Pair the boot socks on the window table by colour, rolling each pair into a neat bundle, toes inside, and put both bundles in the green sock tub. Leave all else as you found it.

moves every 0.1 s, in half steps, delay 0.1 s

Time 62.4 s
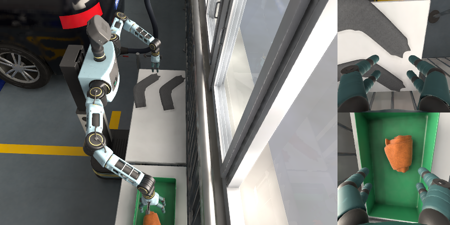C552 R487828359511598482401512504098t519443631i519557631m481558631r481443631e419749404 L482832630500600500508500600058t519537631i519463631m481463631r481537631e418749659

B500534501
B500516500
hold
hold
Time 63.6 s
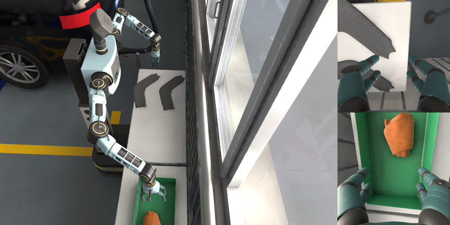C552 R487829371511598483401512502094t519445631i519556631m481556631r481445631e419749418 L482832641500600500509500600058t519537631i519463631m481463631r481537631e418749673

R480498617500468506500t500511500i500489500m500489500r500512500 L496512499500514500500t500498500i500504500m500504500r500496500
R476498635499464508500t500511500i500489500m500489500r500512500 L497512497500516500500t500501500i500498500m500498500r500502500
R474500649501460509500t500512500i500489500m500489500r500512500 L497512495500516500500
R473502657501458511500i500489500m500489500r500510500 L498514493500518500500
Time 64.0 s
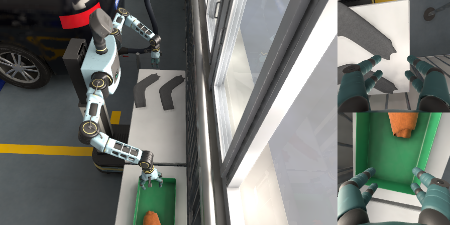C552 R483829394511598484402508481065t519460631i519542631m481542631r481460631e407748418 L482834641500600500518500598054t519535631i519465631m481466631r481534631e420749673

R472502667503454511500i500496500m500496500r500505500 L498516493500518500500
R472502674503452511500i500495500m500495500r500503500e480500504 L498516493500520500500
R470502679505450512500t500503499i500496499m500496499r500504499e495504503 L497516495500520500500
R470502681505450510500t500507499i500490499m500490499r500510499 L496516492500520500500
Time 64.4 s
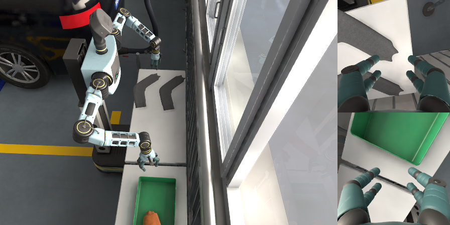C552 R478829424509599486411501454053t519466631i519535631m481535631r481466631e403748418 L482837639500600500529500596056t519536631i519464631m481464631r481536631e422750673

R468504681505450510500t499500500i500499500m500499500r500501500 L496516492500520500500
R468504681503450509500r500498500 L496516492500520500500
R469504677503452509500 L498514493501520498500
R471504671504454508500t500499500 L498514493499518497500
